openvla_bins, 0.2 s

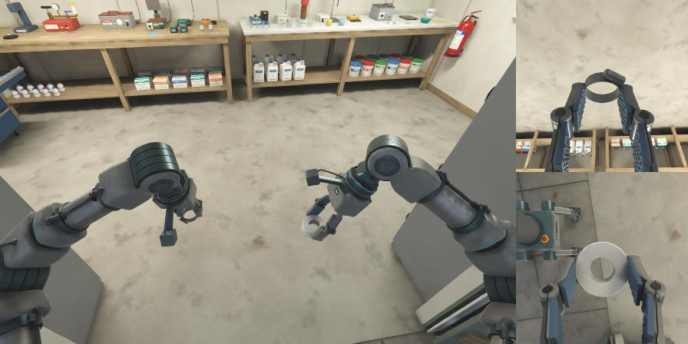R 134 119 567, -44 67 60, -3 -68 73, 51. L -167 93 593, -1 46 89, -100 0 -1, 34. Base. Head 0 42. Camera 1594, 0 -74 -68

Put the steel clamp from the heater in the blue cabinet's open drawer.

128 128 128 128 128 128 110 128 128 128 128 128 128 68 146 129 129 128 128
